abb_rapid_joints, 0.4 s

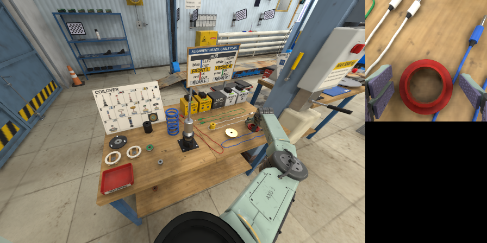R joints 43 82 -87 44 -110 53 -151, 1006 -283 21, 55 -16 -82, -37 -93 -7, 96. Torso joints 605. Base. Head 17 41. Camera 237 25 623, 72 22 -66, 30 -96 0
MoveAbsJ [42.9,81.7,-87.4,44.1,-110.0,52.6,-150.9], vmax, fine, tool0;
g_MoveTo 96.0;
Set_torso [605.0];
Set_base [0.0,0.0,0.0];
Set_head [17.2,40.9];

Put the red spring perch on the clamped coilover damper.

MoveAbsJ [42.9,81.7,-87.4,44.2,-110.1,52.6,-150.8], vmax, fine, tool0;
g_MoveTo 65.9;
Set_base [0.1,-0.3,0.0];
Set_head [17.0,40.9];
